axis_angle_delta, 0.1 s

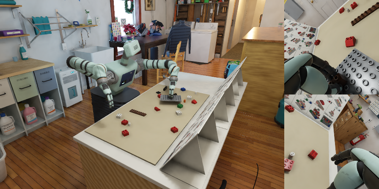R 448 -533 970, 0 0 -100, 86 -51 0, 81, tips 13 -10 103, 20 89 104, 6 90 105. L 636 -67 872, 0 -2 -100, -43 90 -2, 10, tips 13 -28 104, 20 -50 105, 6 -50 105. Base. Camera 1164 -1216 1459, -52 75 -41, 83 56 -2

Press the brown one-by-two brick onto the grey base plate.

right thumb: 0.0 0.0 0.0; index: 0.0 0.0 0.0; middle: -0.1 0.0 0.0
left position: -0.2 -0.2 -0.2; rotation: 0.00 0.00 1.00 14.0; gripper: 0.0; thumb: 0.3 -2.3 -0.9; index: -0.2 1.2 -0.5; middle: -0.2 1.2 -0.6
base: 0.0 0.0 0.0
